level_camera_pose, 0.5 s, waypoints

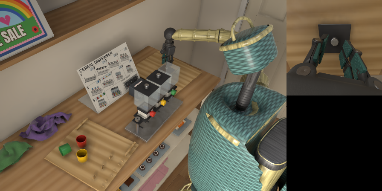R 209 1144 1614, 0 100 -1, -53 1 85, 40. Base. Camera 1229, 2 67 74, 100 -3 0
R552786654500600499447501585040 B500500500

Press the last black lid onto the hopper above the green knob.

R552789654500600499447501585040
